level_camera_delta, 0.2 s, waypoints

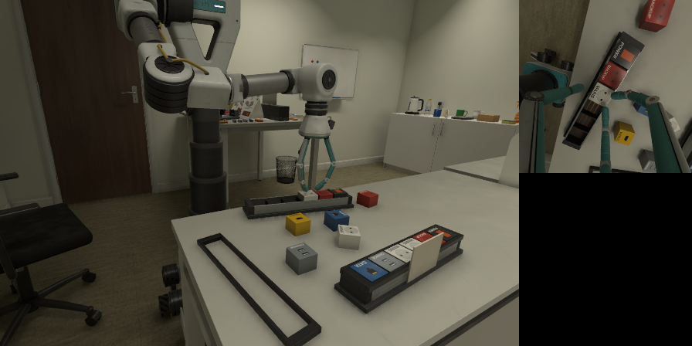R 152 263 735, 0 100 0, 27 0 -96, 50, tips 0 -54 199, 17 9 199, -18 10 200. Camera 337, 1 29 96, 100 -2 0

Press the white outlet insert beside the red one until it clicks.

R495500515500500501499t500500500i501500500m501500501
